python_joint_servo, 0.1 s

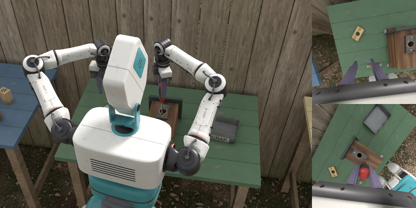R joints 115 10 -97 74 -65 95 -60, 480 -19 298, 0 0 -100, -84 -54 0, 29. L joints 125 48 -114 101 -67 89 56, 450 249 257, 0 0 -100, 13 -99 0, 50. Torso joints 330. Base. Camera -804 -384 1489, 69 21 -69, 30 -95 0
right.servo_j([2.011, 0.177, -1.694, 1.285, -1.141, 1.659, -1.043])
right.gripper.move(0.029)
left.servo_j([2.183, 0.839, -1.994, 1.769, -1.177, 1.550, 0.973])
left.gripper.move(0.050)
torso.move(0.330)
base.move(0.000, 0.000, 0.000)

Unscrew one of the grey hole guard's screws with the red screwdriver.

right.servo_j([2.005, 0.179, -1.694, 1.290, -1.148, 1.656, -1.069])
right.gripper.move(0.000)
left.servo_j([2.183, 0.838, -1.994, 1.767, -1.176, 1.550, 0.972])
